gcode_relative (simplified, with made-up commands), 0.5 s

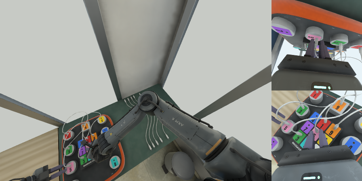R 405 223 956, 46 51 -72, 74 -67 -1, 19. L 364 390 947, 6 -64 -77, 100 9 0, 19. Base. Camera 224 -33 1670, 51 -27 -82, -46 -89 0

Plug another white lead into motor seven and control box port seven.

T1 G91 G1 X-11.0 Y-22.5 Z61.5 A0.4 B0.1 C0.0 S19.2
T2 G91 G1 X-0.9 Y23.4 Z67.4 A0.0 B-0.3 C-0.2 S19.1
